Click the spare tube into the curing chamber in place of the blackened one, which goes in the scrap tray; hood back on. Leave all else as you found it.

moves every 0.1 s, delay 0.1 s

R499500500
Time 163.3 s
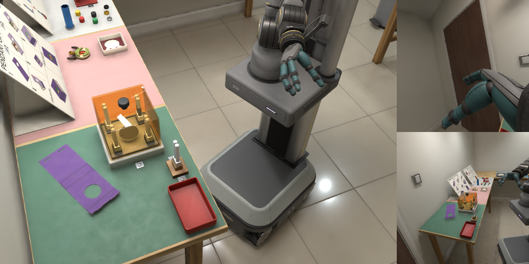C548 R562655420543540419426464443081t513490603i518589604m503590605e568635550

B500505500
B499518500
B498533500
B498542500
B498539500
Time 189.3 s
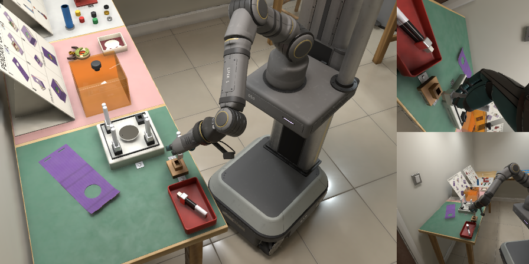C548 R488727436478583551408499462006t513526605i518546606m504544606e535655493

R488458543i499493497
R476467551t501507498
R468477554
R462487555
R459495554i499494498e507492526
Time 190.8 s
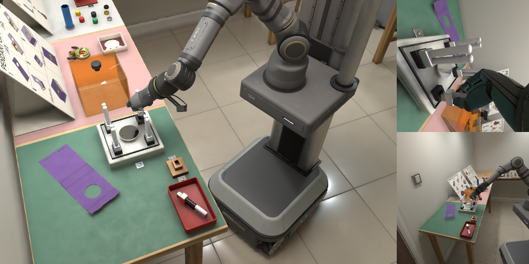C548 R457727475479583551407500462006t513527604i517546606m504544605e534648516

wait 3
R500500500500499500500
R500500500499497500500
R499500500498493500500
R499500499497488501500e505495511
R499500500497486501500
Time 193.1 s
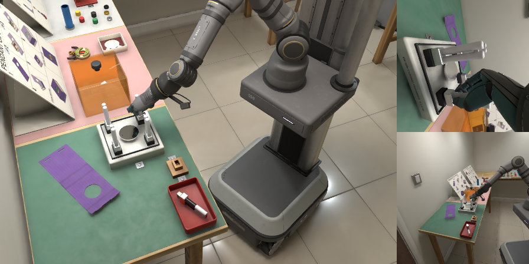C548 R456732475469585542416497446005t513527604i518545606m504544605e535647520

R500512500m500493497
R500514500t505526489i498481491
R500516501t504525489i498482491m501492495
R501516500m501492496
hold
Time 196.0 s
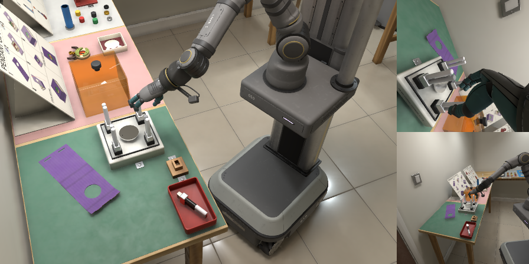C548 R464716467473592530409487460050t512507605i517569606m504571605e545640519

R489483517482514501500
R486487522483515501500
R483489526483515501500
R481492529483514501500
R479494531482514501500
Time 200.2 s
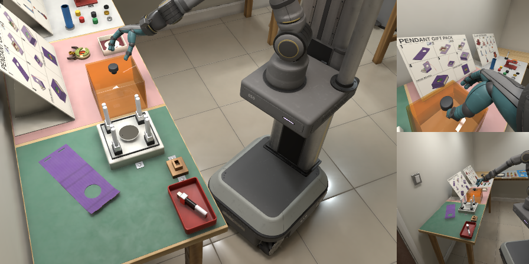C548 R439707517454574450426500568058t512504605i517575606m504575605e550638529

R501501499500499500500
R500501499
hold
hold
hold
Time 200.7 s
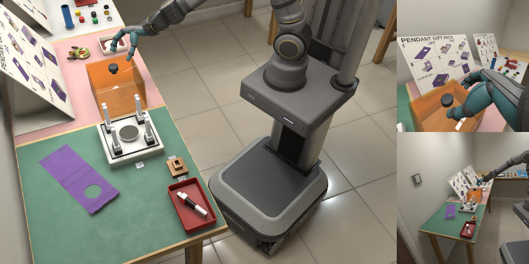C548 R441707517455574450426500567058t512504605i517575606m504575605e552637528

hold
hold
R499500500
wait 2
R497503498t500504500i500496500m500495500
R495507496
R492512492i500496500m500495500e488506499
R490516490501501500500t500503500i500496500m499495500e485508503
R488517489t500503500i500496500m499495500e483510510
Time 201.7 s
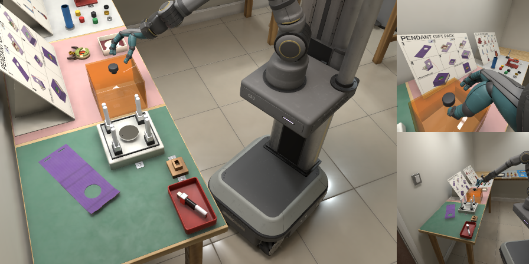C548 R439710515455574450426501567050t512507605i517571606m504570605e550638527

R488516489t500503500i500496500m500495500e483511512
R490514490t500503500i500495500m500495500e485510512
R493510492t500504500i500495500m500495500e489509510
R496506495t500504500i500495500m500495500e493505506
Rt500504500i500494500m500495500
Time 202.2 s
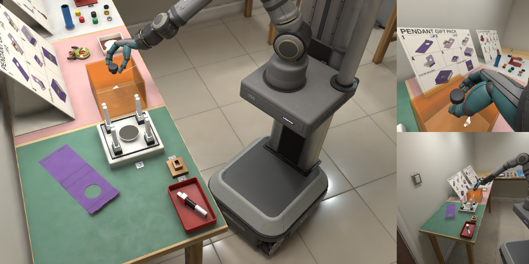C548 R435716511454574451427500568040t513511605i517565606m503563605e543642531

Rt500505500i500494500m500495500
Rt500505500i500494500m500495500
Rt500505500i500494500m500501500
Rt500505500i500493500m500502500
Rt500505499i500496499m500498499
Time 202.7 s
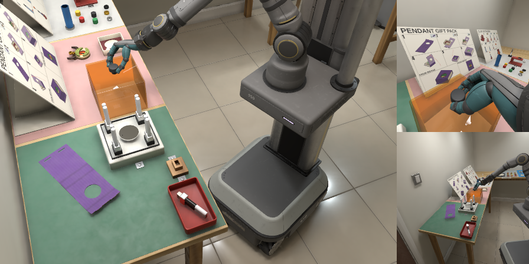C548 R435717511454574451426500568028t513517605i517557606m503557605e542643532

Rt501513497i500492497m500494499
Rt501515496i500490496m500493498
Rt501513497i500491497m500496499
Rt501514497i500490497m500496499
Ri499490497
R500495500t501515496
R500489500
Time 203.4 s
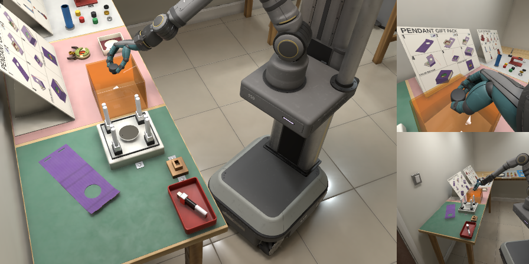C548 R435717511455574451426500568025t513518605i518556605m503556605e542643532

R500478499
R500467499t503517496i500489497m501494498
R500453497t503519495i500487496
R501445496t503520495
R503439492
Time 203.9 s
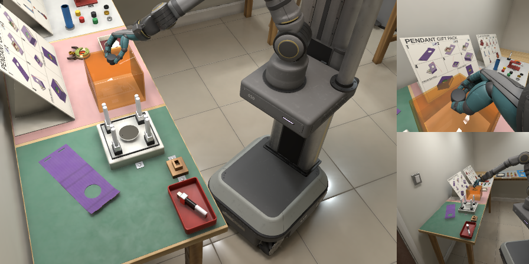C548 R435705510454574451427500568025t512519604i518556605m503556605e546640529

R505438487m500493498
R507439479t504520495e516494500
R509444471
R512454461
R514466452
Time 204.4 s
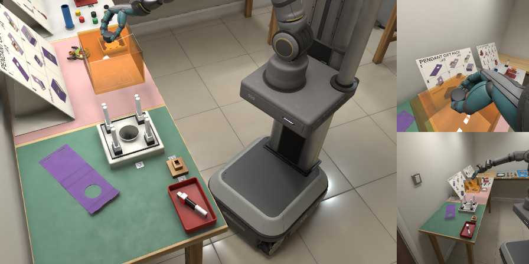C548 R437679503454574451427500568024t513519605i518556605m503556605e554637531

R516482444
R517494441
R518504440
R518508441
R516509446
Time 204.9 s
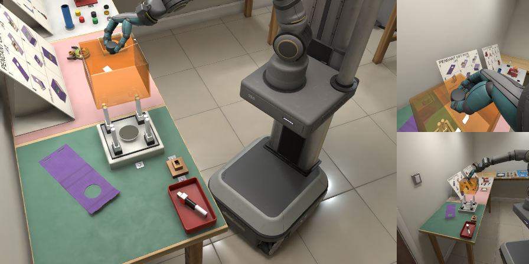C548 R445674479454574451427500568024t513519605i518556605m503556605e556636523

R513509454e487504492
R510507468e489504495
R506506480
R503503490
hold
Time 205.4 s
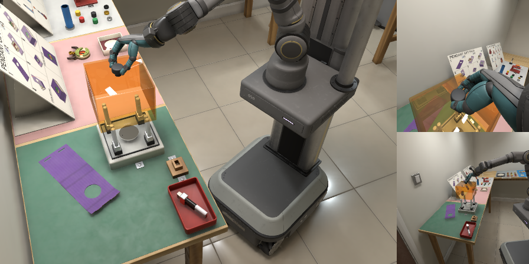C548 R449678463454574451427500568024t513519605i518556605m503556605e551637520

hold
hold
hold
hold
hold
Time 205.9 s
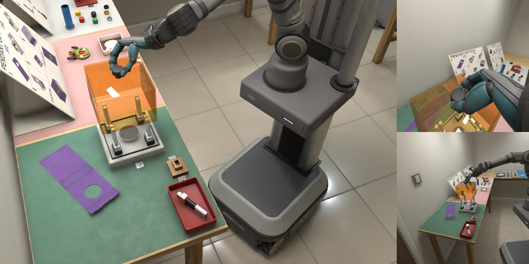C548 R450678462454574451426500568024t513519605i518556605m503556605e551638520

R501498501
hold
hold
hold
hold
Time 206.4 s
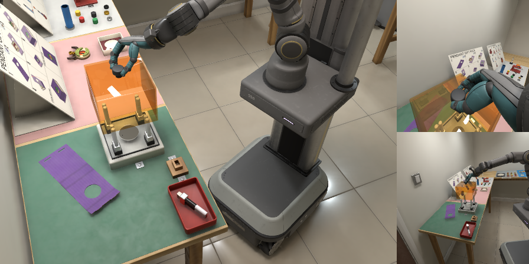C548 R450678462454574451426500568024t513519605i518556605m503556605e551637520

R499504501501500499500
R499511501502500498500
R498524501502499498500
R499535501502499498500t502520494m501493497
R499546501
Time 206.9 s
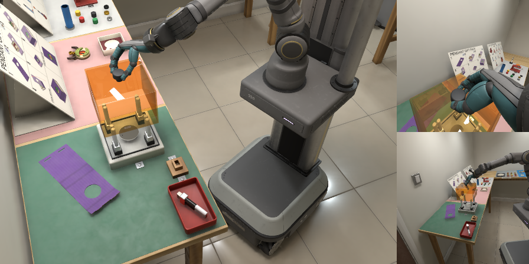C548 R449682462456576452426500568024t513519605i518556605m503556605e550638519

R500550501
R500547500
R500540500
R500529500e488506500
R500520500
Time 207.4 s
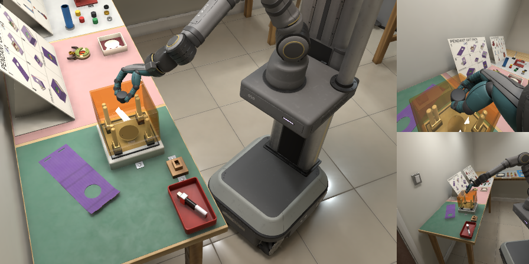C548 R449703462457577452426500567024t513519604i518556605m504556605e545641518

R501512501
R500507501
R500504500
hold
hold
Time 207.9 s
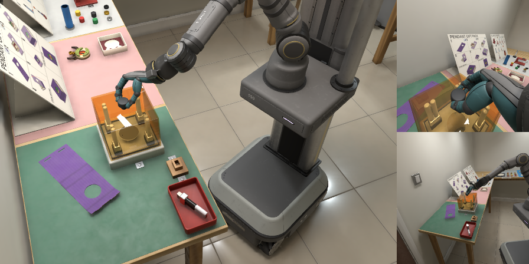C548 R449708462457577452426500567024t513519604i518556605m504556605e542642518

R500500500
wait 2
Rt501510498i499493498m500496499
R500500501t499500500i500499500m500499500
Rt500499500i500501500m500501500
R501498501t500499500i500502500m500502500
R504494504t500499500i500502500m500503500
R507486508t500498500i500503500m500503500
R512473514t500493500i500509500m500509500
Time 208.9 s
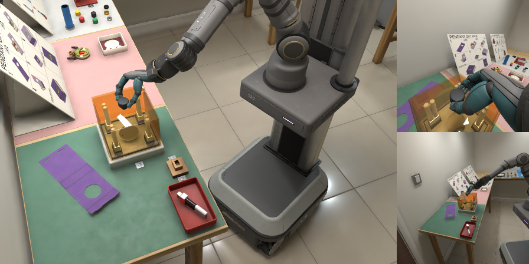C548 R450707463457577452426500567030t513516605i518558606m504558605e543641518

R517460519t500490500i500513500m500513500
R519451521t499492500
R519449520
R514458515t500499500
R509471510i499501500
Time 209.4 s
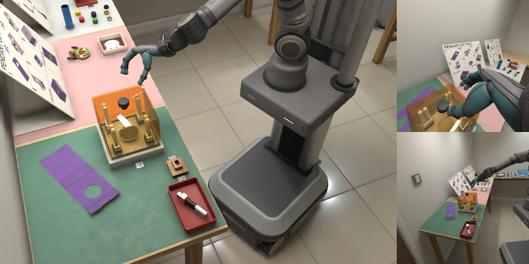C548 R457691470457576452426500567051t513507605i518571606m504571605e559634519

R504485505
hold
R499498501
hold
hold
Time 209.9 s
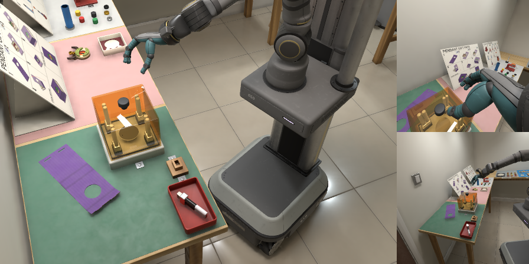C548 R459684473457577452426500567052t513507605i517572606m504572605e566633518

hold
hold
hold
hold
hold
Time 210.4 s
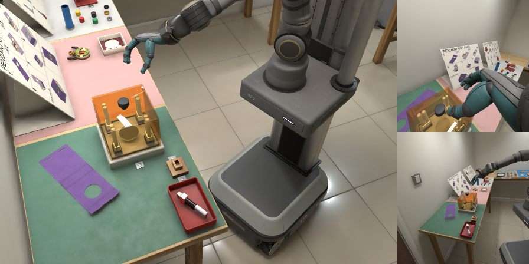C548 R459683473457577452426500567052t513507605i517572606m504572605e566633518

hold
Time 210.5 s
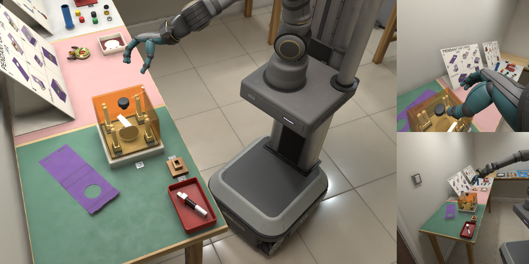C548 R459683473457577452426500567052t513507605i517572606m504572605e566633518

hold
hold
hold
hold
hold
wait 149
done
